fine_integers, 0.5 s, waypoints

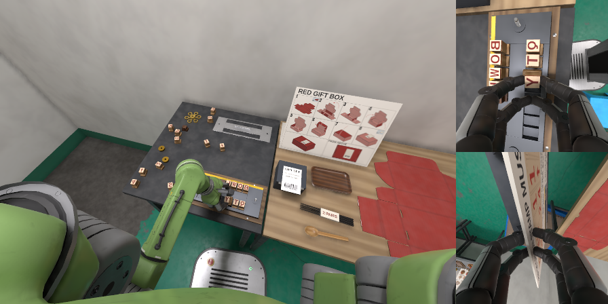R -18 -673 1117, -10 -36 -93, 98 14 -16, 0, tips 18 -7 146, 18 7 146, -18 7 146, -18 -6 146. L 340 63 876, 12 -32 -94, -98 11 -17, 18, tips 19 17 146, 18 -17 146, -18 -6 143, -18 6 143. Base. Head 8 55. Camera 102 7 1546, 57 8 -82, 14 -99 0
-1812,-67255,111686,18982,22416,-5150,0,1816,-674,14555,1842,712,14591,-1842,731,14592,-1842,-637,14586,33979,6263,87588,19567,-22452,5021,1839,1855,1720,14650,1842,-1719,14595,-1842,-579,14279,-1842,578,14278,0,0,0,1403,9587

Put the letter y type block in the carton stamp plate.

-1862,-67186,111874,18837,22554,-5272,54,1793,1736,13056,1842,-2895,12186,-1942,-2764,12296,-1842,3067,11876,33965,6192,86994,19648,-22414,5022,491,1854,415,14118,1842,294,13793,-1842,261,13874,-1842,-260,13874,-3,-1,1,1403,9556
